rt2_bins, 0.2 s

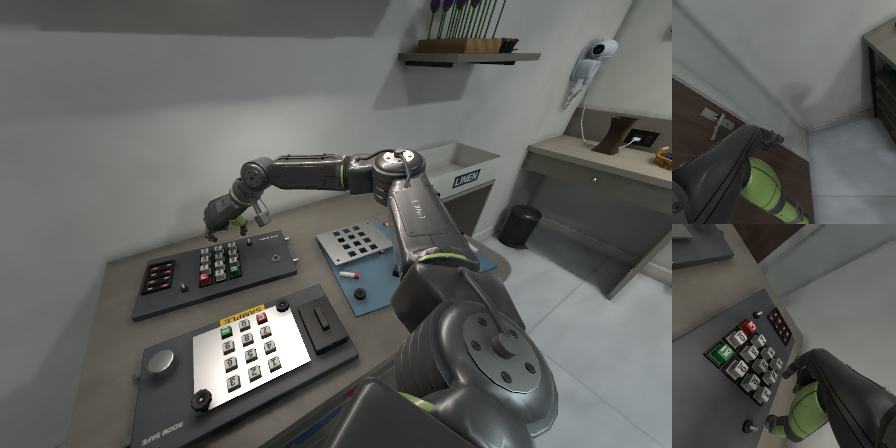R 610 -326 71, 35 -20 -92, 52 86 0, 37, tips 15 11 124, 15 83 125, 6 43 74, -10 40 66, -21 39 59. L 386 445 226, 0 0 -100, -100 0 0, 96, tips 15 12 123, 21 -106 124, 4 -106 125, -13 -107 122, -28 -104 102. Base. Head -54 35. Camera 72 -71 476, 48 -66 -58, -81 -58 0

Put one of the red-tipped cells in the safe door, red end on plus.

0 122 126 129 129 130 125 151 128 128 128 128 128 128 128 128 128 128 128 128 128 127 129 128 128 128 128 128 128 0 128 128 128 128 128 128 128 128 128 128 128 128 128 128 128 128 128 128 128 128
